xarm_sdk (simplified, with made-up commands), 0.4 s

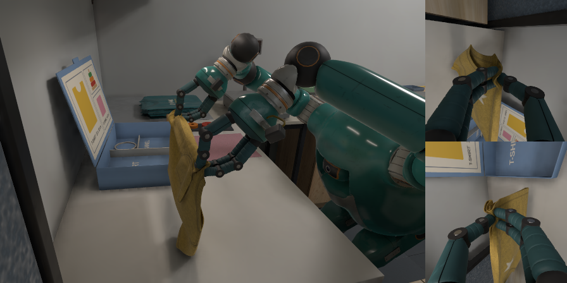R 670 -10 1018, 69 0 -72, -72 -1 -69, 0, tips 0 -10 145, 12 5 146, -12 6 146. L 673 273 1018, 70 0 -71, 71 0 70, 0, tips 0 9 145, 12 -4 146, -12 -4 146. Base. Camera 777 671 1243, -25 -88 -40, -97 26 4
right.set_servo_cartesian([670.0, -9.5, 1017.7, -136.2, -0.1, -89.5])
right.set_gripper_position(0)
right.move_thumb(0.0, -9.5, 145.5)
right.move_index(11.5, 4.5, 145.9)
right.move_middle(-11.5, 5.5, 146.1)
left.set_servo_cartesian([672.8, 272.5, 1018.3, 135.6, 0.0, 90.2])
left.set_gripper_position(0)
left.move_thumb(0.0, 8.9, 144.8)
left.move_index(11.5, -3.8, 146.0)
left.move_middle(-11.5, -4.3, 145.8)
base.move(0.0, 0.0, 0.0)

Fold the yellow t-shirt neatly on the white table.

right.set_servo_cartesian([647.4, -10.2, 997.3, -138.1, -0.2, -89.5])
right.move_thumb(0.0, 21.7, 124.8)
right.move_index(11.5, -18.6, 132.7)
right.move_middle(-11.5, -19.4, 132.0)
left.set_servo_cartesian([649.8, 272.9, 997.2, 137.8, 0.1, 90.2])
left.move_thumb(0.0, -20.9, 125.5)
left.move_index(11.5, 19.2, 132.7)
left.move_middle(-11.5, 18.3, 132.9)
